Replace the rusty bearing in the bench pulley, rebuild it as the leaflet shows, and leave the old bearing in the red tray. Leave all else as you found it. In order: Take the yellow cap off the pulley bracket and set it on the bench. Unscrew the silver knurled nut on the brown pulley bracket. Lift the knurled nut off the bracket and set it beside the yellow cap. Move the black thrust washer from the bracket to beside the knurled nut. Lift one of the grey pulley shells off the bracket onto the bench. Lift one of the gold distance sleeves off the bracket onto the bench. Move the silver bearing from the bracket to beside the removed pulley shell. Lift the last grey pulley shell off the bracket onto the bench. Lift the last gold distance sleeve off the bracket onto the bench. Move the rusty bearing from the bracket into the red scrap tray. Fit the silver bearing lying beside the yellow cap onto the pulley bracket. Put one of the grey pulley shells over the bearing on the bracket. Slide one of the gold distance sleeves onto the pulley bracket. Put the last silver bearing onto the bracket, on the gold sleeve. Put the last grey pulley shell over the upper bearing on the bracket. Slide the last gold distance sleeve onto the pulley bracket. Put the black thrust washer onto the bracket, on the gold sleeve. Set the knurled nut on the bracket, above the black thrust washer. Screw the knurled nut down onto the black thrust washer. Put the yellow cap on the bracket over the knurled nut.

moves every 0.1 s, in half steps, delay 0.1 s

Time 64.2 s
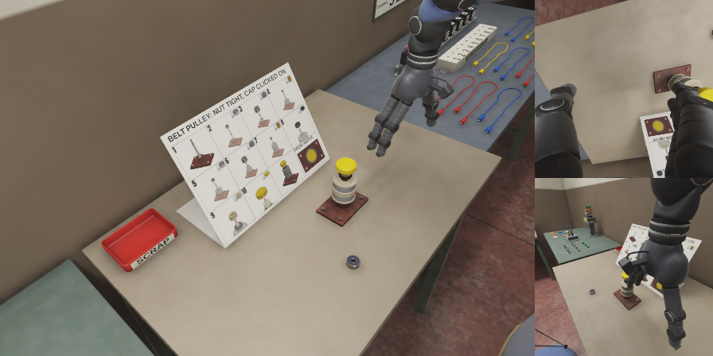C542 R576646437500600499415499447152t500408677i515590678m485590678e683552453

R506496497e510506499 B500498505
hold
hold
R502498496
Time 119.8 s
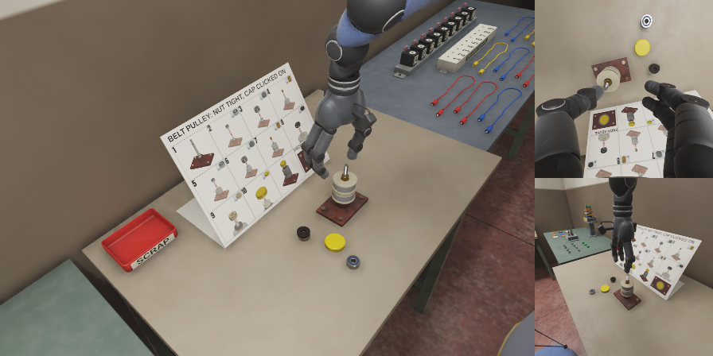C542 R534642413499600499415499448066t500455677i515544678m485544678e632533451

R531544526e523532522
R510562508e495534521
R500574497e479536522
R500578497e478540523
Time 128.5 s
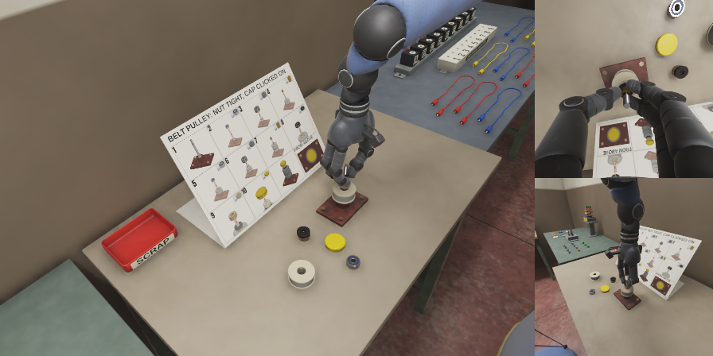C542 R540660418500600500415500448005t500485676i515513678m485514678e637543458

hold
hold
R500480497
R500462497i500496499m500495498e513484491
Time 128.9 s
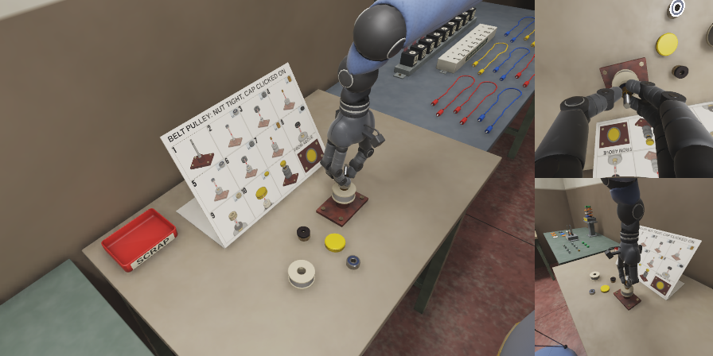C542 R540660418500600500415500448004t500486676i515512677m485513678e637543458

R500438497t500506498e521472484
R500424497e524470481
R507430505m500494498e528478486
R516448518
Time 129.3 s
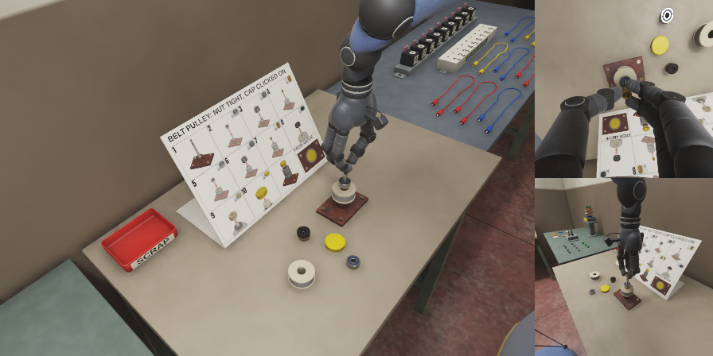C542 R540647419499600500415500448004t500487676i515512678m485514678e640538454

R533472546
R550494570e570530515
R558520582e575544521
R558544579e564554523
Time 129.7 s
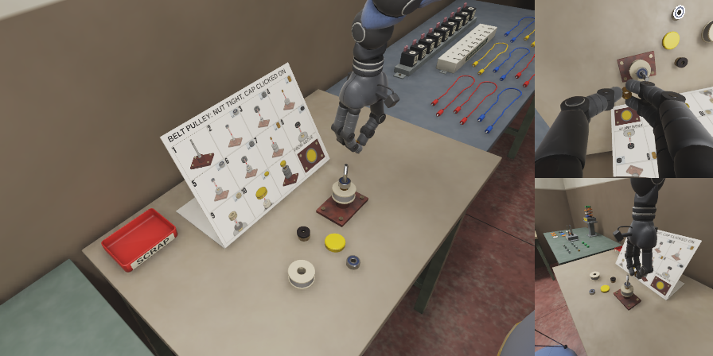C542 R548643430500600499414499448004t500487676i515512678m485513678e651539455

R549568569e551562527
R540584556e538564527
R529596538e523564528
R521604527e510560526
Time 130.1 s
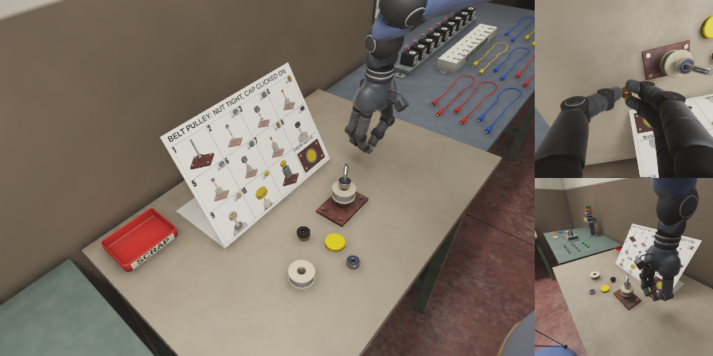C542 R558658444500600499415499448004t500487676i515512678m485513678e663551459

R511602515e497554524
R505588506e492546521
R503562500e494534514
R503536497t500505498i500497499m500496499
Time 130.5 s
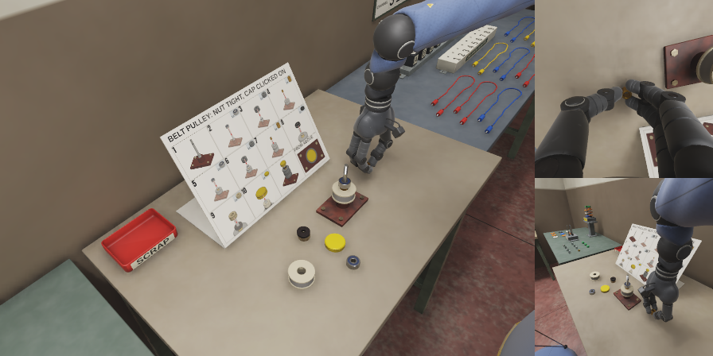C542 R560679447501600499415500448004t500487676i515512678m485513678e662561464

R502516496t500502500i500499500m500498500
R500504497t500499500i500501500m500501500
R500500497t500498500i500502500m500502500
Rt500497500i500504500m500503500
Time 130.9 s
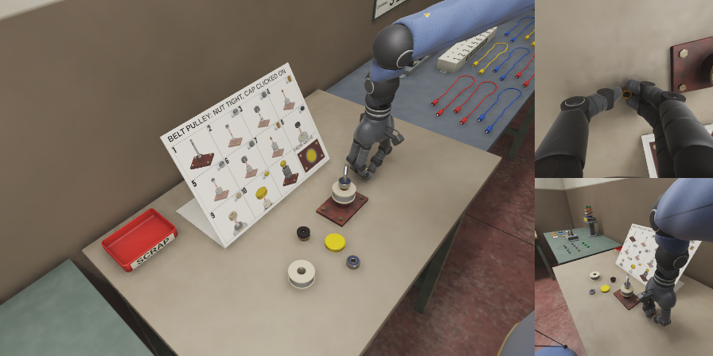C542 R560683447500600500415500448006t500485677i515513678m485515678e662564465

Rt500496500i500505500m500504500
Rt500493500i500508500m500507500
Rm500505500
Ri500504500
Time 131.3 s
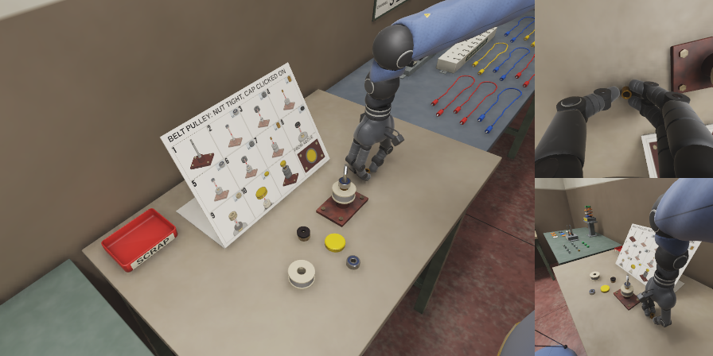C542 R560683447500600500415500448017t500480676i515519678m485520678e662564465

R500492497t500495500i500505500m500504500
R500474497t500491500i500509500m500508500
R499452496i500508500
R497426494e512472486
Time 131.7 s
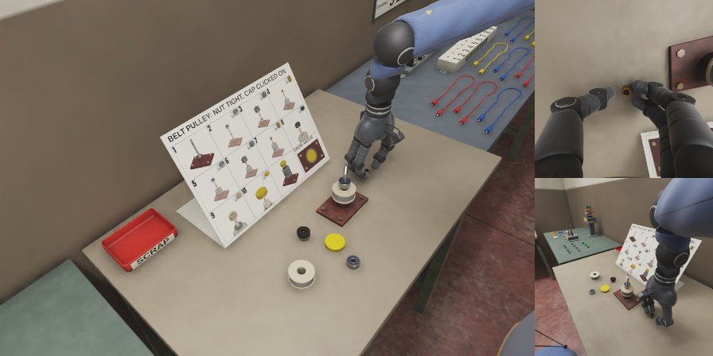C542 R560680447500600500415500448031t500472676i515526678m485526678e662563465

R495408488e508460482
R488398478e501454480
R479398468e488450478
R472406458e477448478
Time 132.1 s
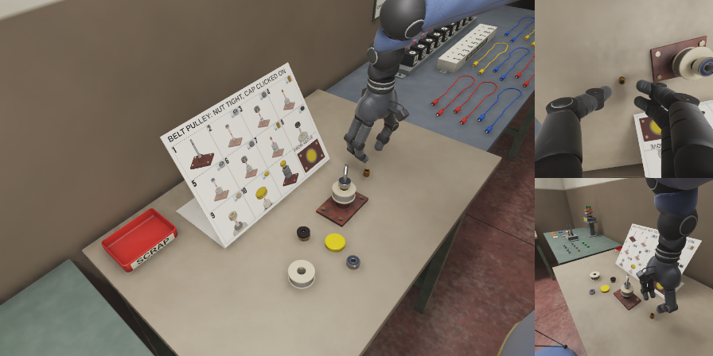C542 R558661444499600500414500448038t500469676i515530678m485529678e664555461

R463416444e466448477
R455432433e453448478
R450448424e442454480
R445470418e431462484
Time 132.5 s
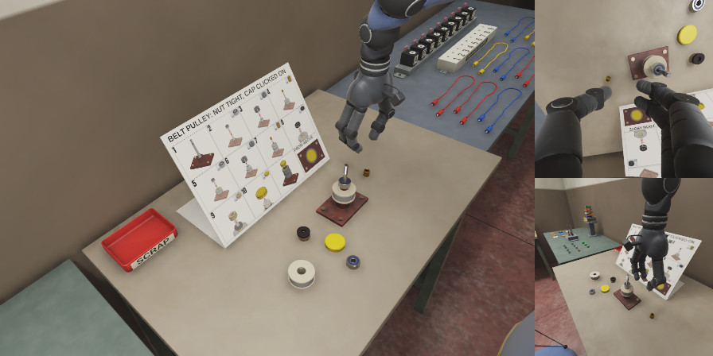C542 R550645433500600500414500448038t500469676i515530678m485529678e657543456

R447492421e433474488
R460514441
R476532465
R491552484
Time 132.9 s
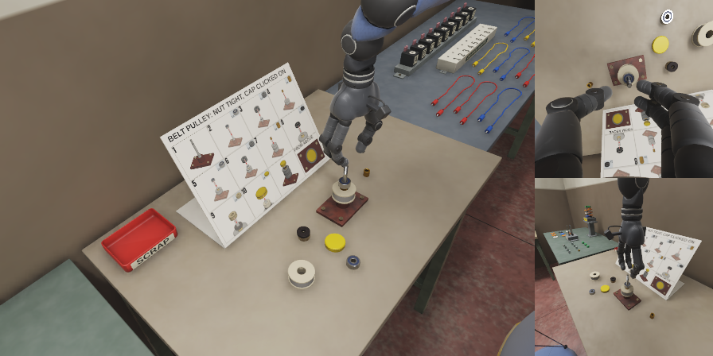C542 R540645419501600501415501448038t500469676i515530678m485529678e642536453

R497564494e485534522
R500568497e486536521
R500560497e488534519
R502542496e494528517
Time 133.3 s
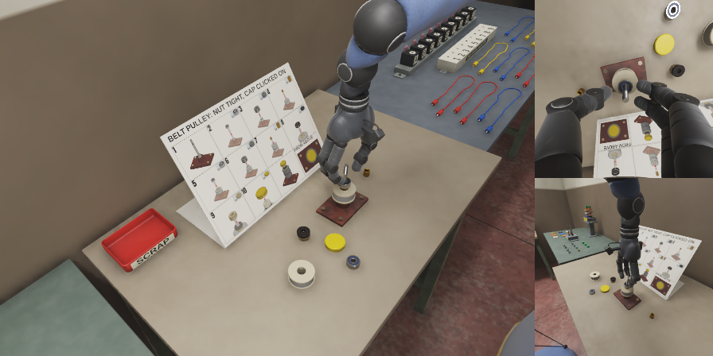C542 R539659418500600500414500448038t500469676i515530678m485529678e637541456

R500522497t500505500i500495500m500496500e499518511
R500510497t500503499i500498499m500497499
R500504497t500501500i500499500m500498500
Rt500501500i500499500m500498500
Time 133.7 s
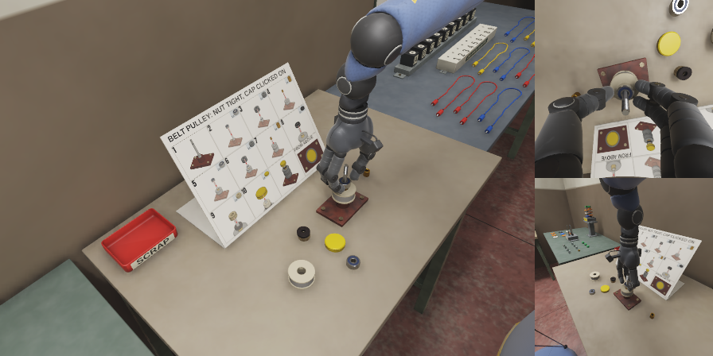C542 R539664418500600500414500448032t500472676i515527678m485527678e635544458

Rt500505499i500496499m500496499
Rt500504500i500496500m500495500
Rt500504500i500496500m500495500
Rt500503501i500497501m500496501
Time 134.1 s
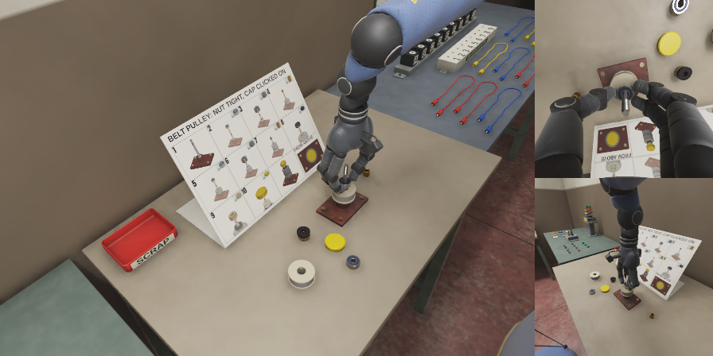C542 R539664418500600500415500448026t500475676i515524677m485523678e635544458

Rt500503501i500496501m500496500
Rt500499501i500496501m500500499
Rt500501499i500500499m500498499
Rt500505498i500498499m500495499
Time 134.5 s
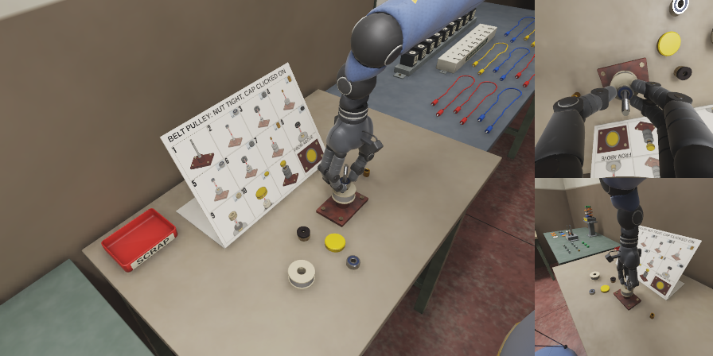C542 R539664418500600500415500448023t500476677i515521679m485521678e635544458

Rt500509497i500497498m500493499
Rt500507498
Rt500507498i500496499m500494498
Ri500496499
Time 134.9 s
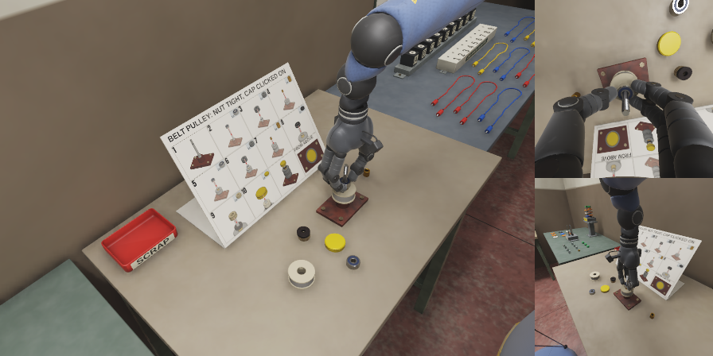C542 R539664418500600500415500448020t500478676i515521678m485521678e635544458

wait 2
R500480497
R500460497
R502436496e522476486
R502420496e524468481
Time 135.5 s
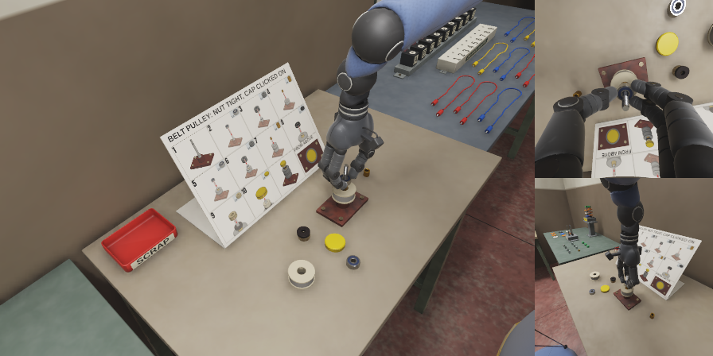C542 R539660418500600500415500448020t500478676i515521678m485521678e636543457

R499422496e521468481
R495438491
R474456475
R451468455t500508497i500495498m500492497
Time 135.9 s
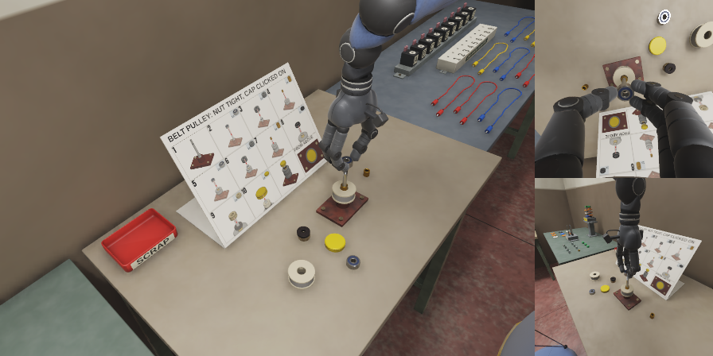C542 R539646418499600500415500448020t500478676i515521678m485521678e640536453

R431484436t500509497m500491497e419474476
R420498424i500494498e404476471
R416510419t500508497i500496499m500493498e395486473
R419522422t500509497i500495499m500492498e395498476
